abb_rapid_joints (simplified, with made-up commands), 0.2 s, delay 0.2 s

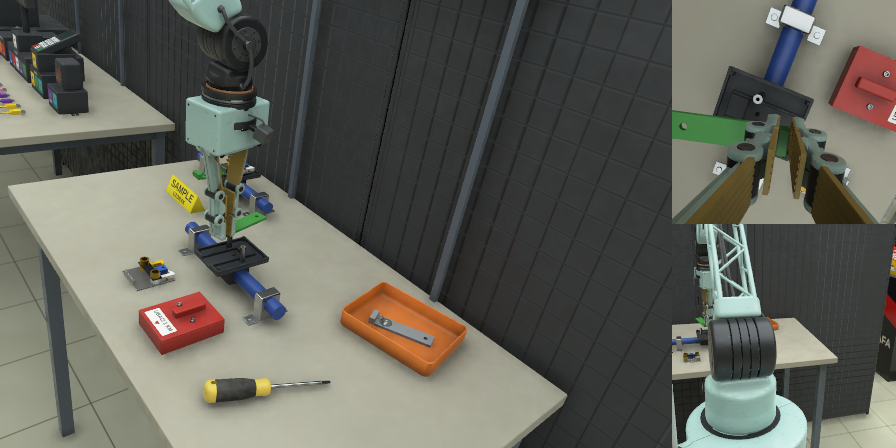R joints 21 42 95 0 42 76, 803 -304 142, 1 -1 -100, -99 12 -1, 11. Torso joints 157. Base. Camera 87 -854 651, 81 36 -47, 48 -86 16
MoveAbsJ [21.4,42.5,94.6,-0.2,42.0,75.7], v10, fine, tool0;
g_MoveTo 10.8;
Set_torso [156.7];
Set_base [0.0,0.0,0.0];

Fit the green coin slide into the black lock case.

MoveAbsJ [21.5,39.5,103.5,-0.3,36.9,89.3], v200, fine, tool0;
g_MoveTo 0.3;
Set_base [0.1,0.2,0.0];
